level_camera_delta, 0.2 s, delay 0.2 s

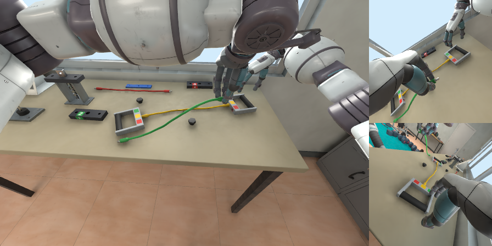R 333 376 638, -12 99 -2, -96 -12 -27, 84, tips 21 6 153, 30 110 155, 6 110 155. L 130 248 374, 0 100 0, 7 0 -100, 8, tips 21 -43 153, 29 -71 154, 5 -71 155. Base. Camera 446, 0 71 71, 100 0 0

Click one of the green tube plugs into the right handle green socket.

R500504499500500500501t500500500i500500500m500500500 L518500592501490500492t503472489i500517493m501510496 B500500500
